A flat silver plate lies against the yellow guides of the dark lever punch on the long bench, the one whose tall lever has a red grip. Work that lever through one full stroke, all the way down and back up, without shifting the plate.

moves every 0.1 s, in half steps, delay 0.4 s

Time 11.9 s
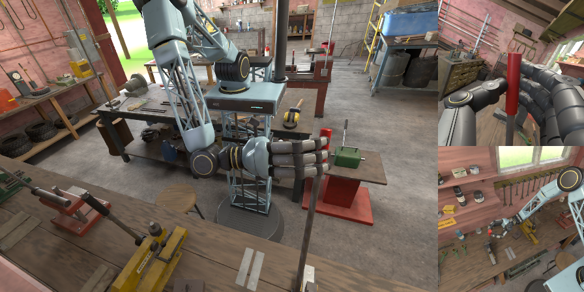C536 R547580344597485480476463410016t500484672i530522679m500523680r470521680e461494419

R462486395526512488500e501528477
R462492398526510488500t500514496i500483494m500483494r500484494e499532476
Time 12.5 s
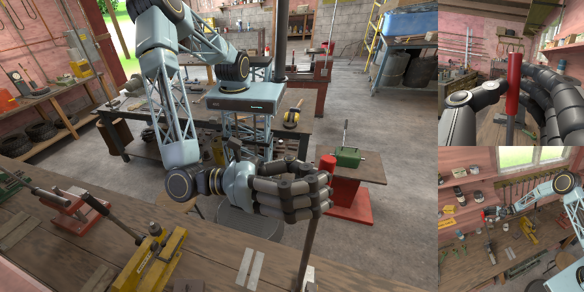C536 R534572313593480469467492406016t500484671i530524680m500524680r470522680e458503413

R488502459511506496500r500500499
R493502471507506498500t500498500r500500499
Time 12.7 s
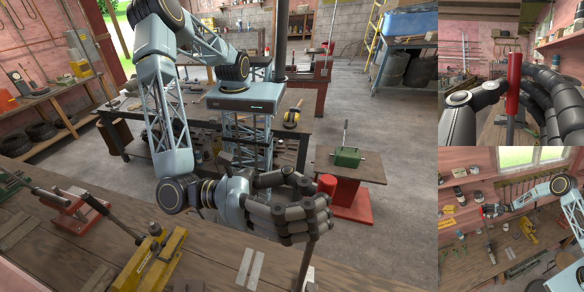C536 R529571303592479466465502406016t500484671i530524680m500524680r470522680e458507411

R497500482504504498500i500500499m500500499r500500499
R501498490504502498500t500496500i500502499m500502499r500502499
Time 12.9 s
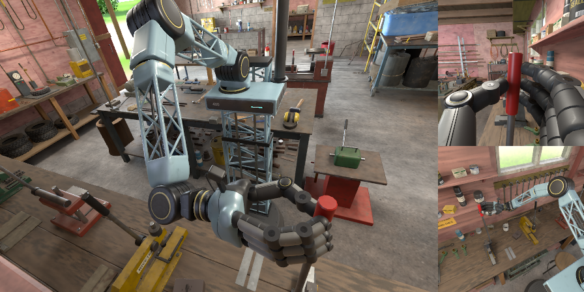C536 R526572296590479463464509407016t500485671i530524680m500524680r470523681e457510408

R501496493503502500500t500490503i500506499m500507499r500507499
Rt500481504i500508499m500508499r500510499
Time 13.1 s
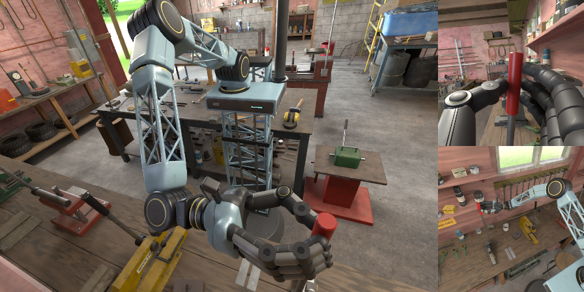C536 R524573291590479461463514408019t500484671i530526680m500526680r470524680e457513407

Rt500475504i500509499m500509499r500511499
Rt500481503i500509499m500509499r500510499
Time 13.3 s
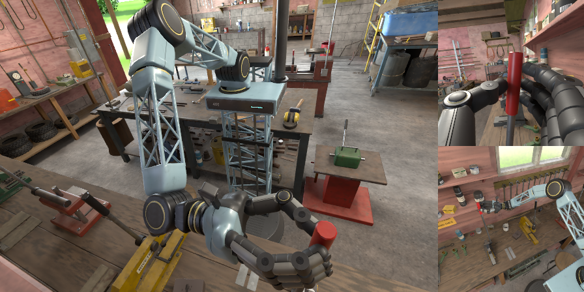C536 R524573289589479459462515409020t500483671i530526680m500526680r470524680e457514406

Rt500486501i500510499m500510499r500510499
Rt500489501i500511500m500511500r500511500
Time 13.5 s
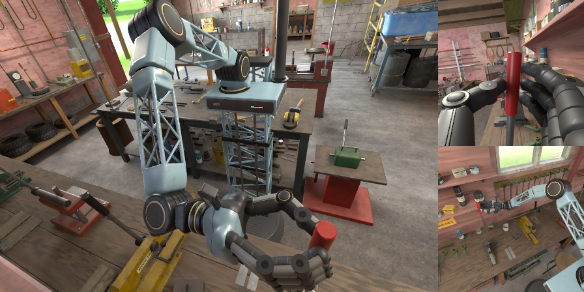C536 R524573289589480458461516409025t500479671i530528679m500528679r470526679e457514406

Rt500489500i500511500m500511500r500512500
R497498500t500488500i500512500m500511500r500512500
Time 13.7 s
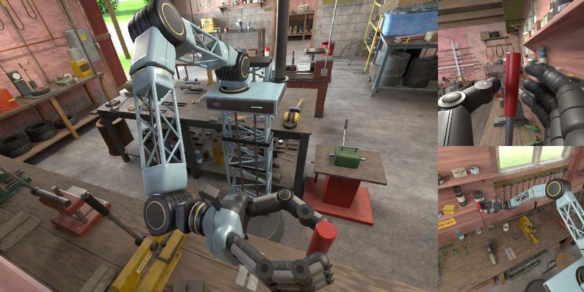C536 R524573288589480458461516409043t500467674i530533679m500533679r470533679e457514407

Rt500487500i500512500m500512500r500512500
Rt500487500i500512500m500512500r500512500
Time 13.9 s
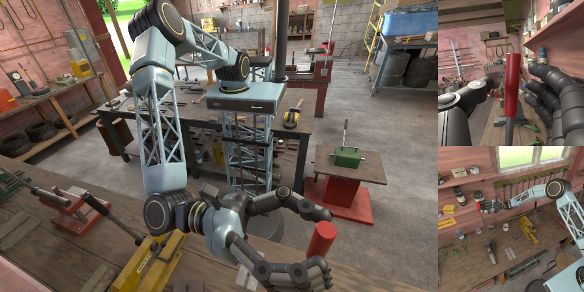C536 R524573288589480458461516409058t500457676i530539678m500539678r470538678e457513407

Rt500487500i500512500m500512500r500512500
Rt500487500i500512500m500512500r500512500
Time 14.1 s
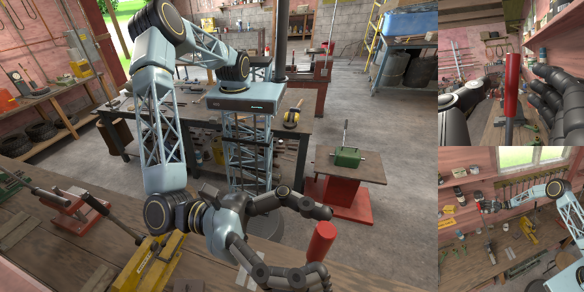C536 R524573288589480458461517409070t500452676i530545678m500545678r470545678e457513407

Rt500486500i500512500m500512500r500511500
Rt500487500i500511500m500512500r500511500
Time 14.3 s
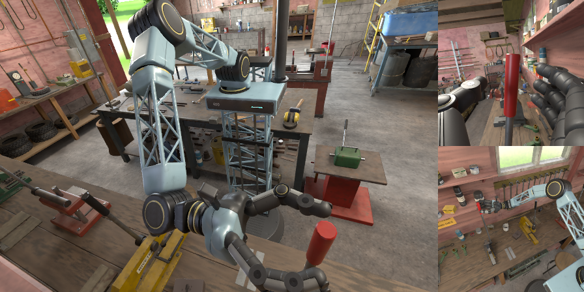C536 R524572288588480458461517409083t500445676i530552678m500552678r470552678e457513407

Rt500488500i500511500m500511500r500511500
R499500502t500489500i500511499m500511499r500512499
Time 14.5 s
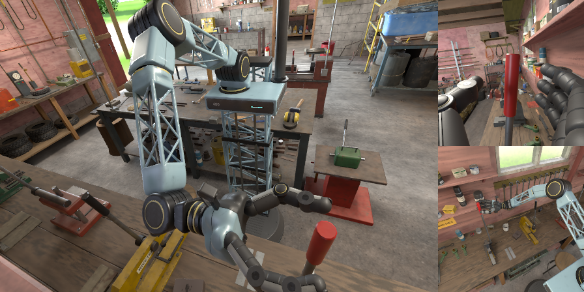C536 R524572288588480458461517409098t500438676i530559678m500559679r470559678e457513407

R495502503t500489500i500511500m500511500r500512500
R484504507t500490501i500512500m500512500r500512500
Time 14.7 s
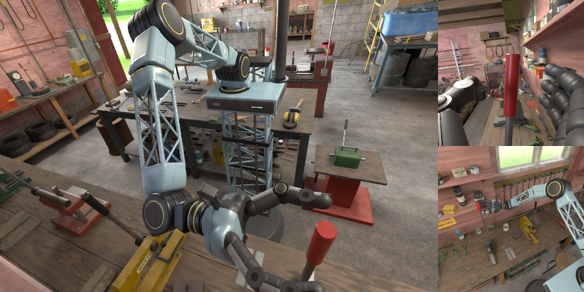C536 R524572288588480458461517409113t500430676i530567678m500566679r470566679e457513407

R466508516t500494501i500505501m500506501r500506501
R448510525i500506500m500506500r500505500e480498512
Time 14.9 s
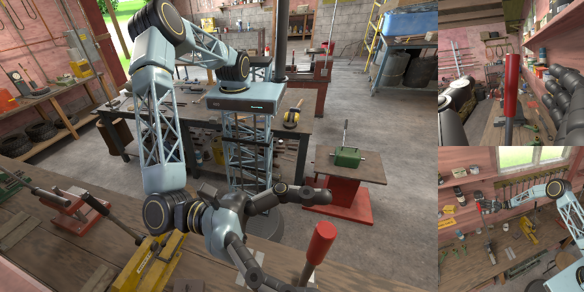C536 R524572288588480458461517409127t500423676i530573679m500573679r470573679e457513407

R432514532t500497499e473498517
R425516537e468500520
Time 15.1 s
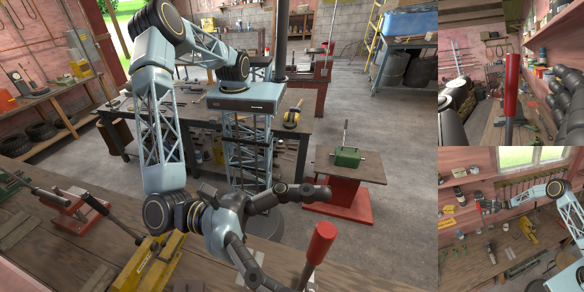C536 R523573288589480458461517409140t500417676i530580678m500580678r470581678e457513407

R429516535t500497499r500501500
R442514529
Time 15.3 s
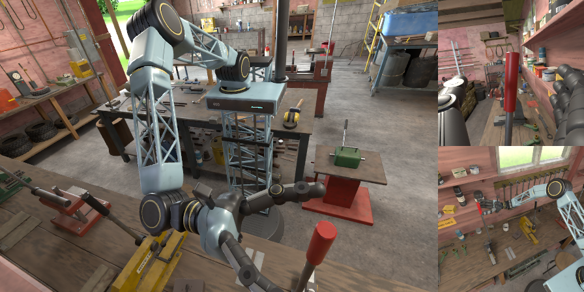C536 R520573290588480458461517410152t500411677i530587678m500587679r470588678e455513408

R461510519
R478504510
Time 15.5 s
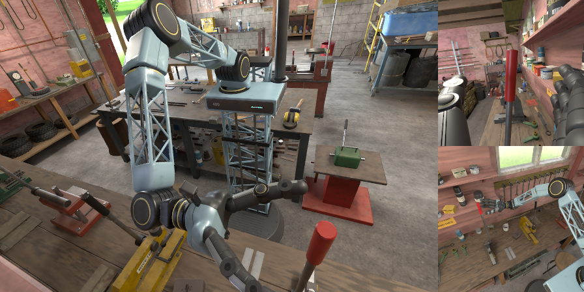C536 R513575293588480458461517410152t500410677i530590678m500590678r470590678e453513409

R491502505
hold
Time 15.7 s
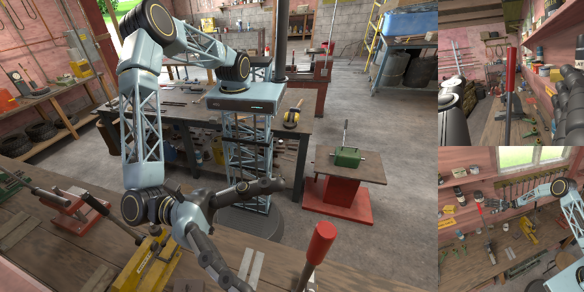C536 R505577297588480458461517410152t500408676i530591678m500591678r470590678e449513412

R500500500
hold
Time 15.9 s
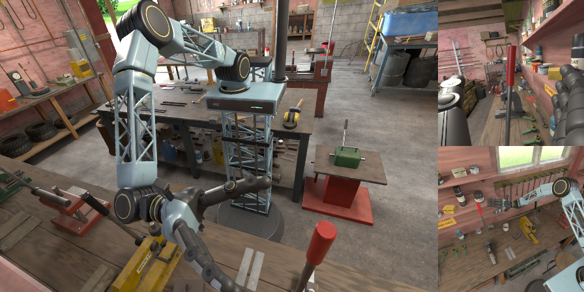C536 R501578299588480458461517410152t500407676i530591678m500591678r470591678e446513413

hold
hold
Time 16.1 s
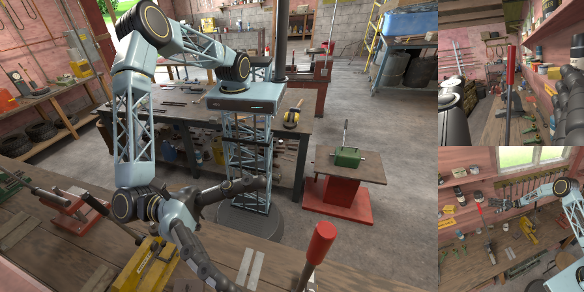C536 R499578300588480458461517410152t500407676i530591678m500591678r470591678e446514413

hold
R502500501
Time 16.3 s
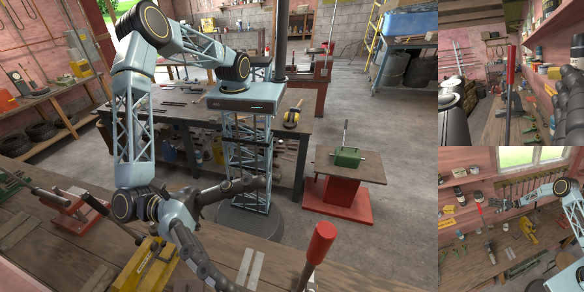C536 R499578300588480458461517409152t500407676i530591678m500591678r470591678e446514413

hold
hold
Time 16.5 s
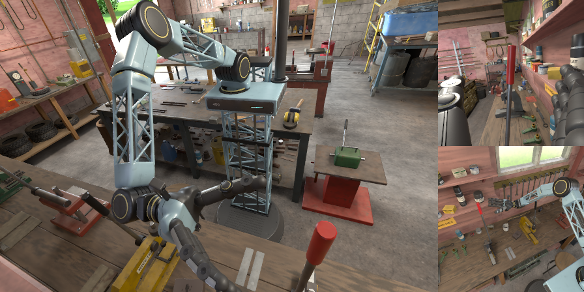C536 R499578300589480458461517409152t500407676i530591678m500591678r470591678e446514413

hold
hold
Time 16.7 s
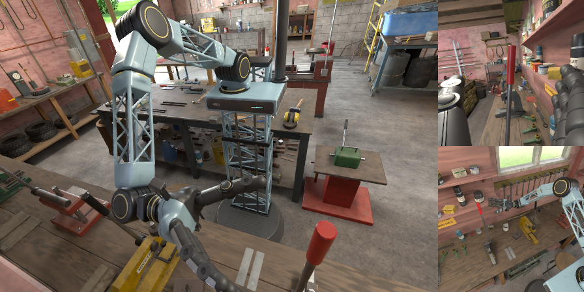C536 R499578300589480458461517409152t500407676i530591678m500591678r470591678e446514413

hold
hold
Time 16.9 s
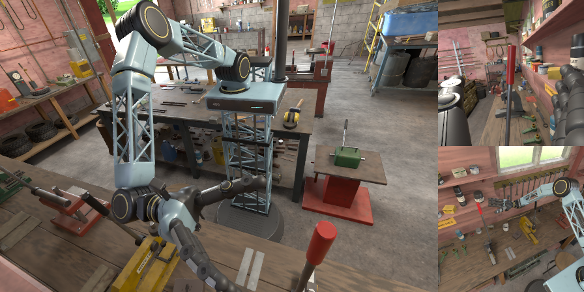C536 R499578300589480458461517409152t500407676i530591678m500591678r470591678e446514413

done
